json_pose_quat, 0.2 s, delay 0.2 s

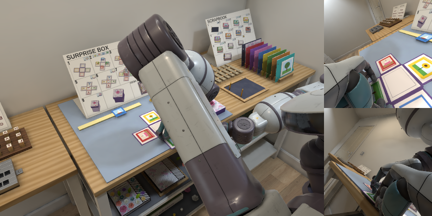R 634 -32 840, 54 47 -70, 51 47 72, 0, tips 30 55 100, 26 60 154, 9 54 93. L 679 -20 833, 13 1 -99, -4 -100 -1, 34, tips 25 -22 139, 23 -95 142, 8 -57 93. Base. Camera 106 455 1548, 64 -47 -61, -60 -80 0
{"right": {"position": [0.634, -0.032, 0.840], "rotation": [0.164, 0.375, 0.841, 0.354], "gripper": 0.000, "thumb": [0.030, 0.055, 0.100], "index": [0.026, 0.060, 0.154], "middle": [0.009, 0.054, 0.093]}, "left": {"position": [0.679, -0.020, 0.833], "rotation": [0.006, -0.998, 0.019, -0.063], "gripper": 0.034, "thumb": [0.025, -0.022, 0.139], "index": [0.023, -0.095, 0.142], "middle": [0.008, -0.057, 0.093]}, "base": [0.000, 0.000, 0.000]}

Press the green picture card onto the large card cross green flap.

{"right": {"position": [0.636, -0.032, 0.835], "rotation": [0.162, 0.374, 0.844, 0.349], "index": [0.026, 0.058, 0.153], "middle": [0.008, 0.055, 0.094]}, "left": {"position": [0.680, -0.021, 0.830], "rotation": [0.009, -0.998, 0.019, -0.063], "gripper": 0.042, "thumb": [0.020, -0.015, 0.140], "index": [0.022, -0.101, 0.144], "middle": [0.008, -0.054, 0.097]}}
